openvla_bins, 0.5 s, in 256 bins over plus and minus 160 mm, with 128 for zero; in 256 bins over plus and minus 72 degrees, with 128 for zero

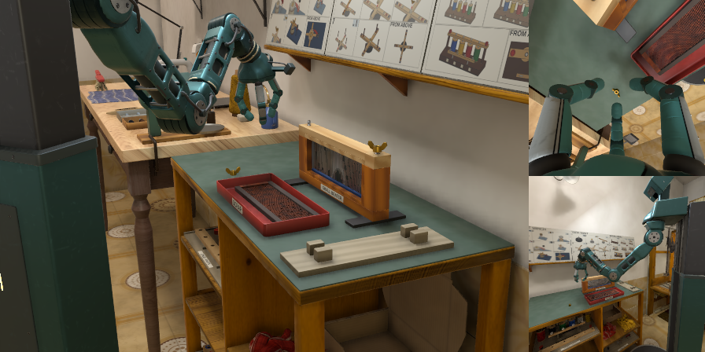R -8 -154 1557, 12 91 40, -80 32 -50, 44, tips 0 -30 153, 26 15 152, -26 15 153. Base. Camera 481, -3 -96 -29

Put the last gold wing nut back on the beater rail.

79 175 184 117 114 130 76 128 128 128 128 128 128 128 128 128 128 128 128
